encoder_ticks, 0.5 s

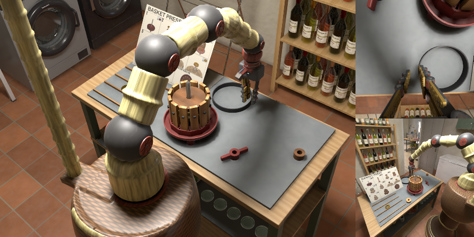R joints 6 43 44 48 -1 45 7, 734 -73 81, -1 -1 -100, 21 98 -2, 26. Torso joints 410. Base. Camera -533 -540 1315, 59 39 -71, 49 -87 -7
2112,2538,2544,2597,2035,2560,2132,26,410,0,0,2048

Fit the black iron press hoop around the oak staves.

2105,2586,2528,2562,2036,2556,2137,26,410,0,0,2048
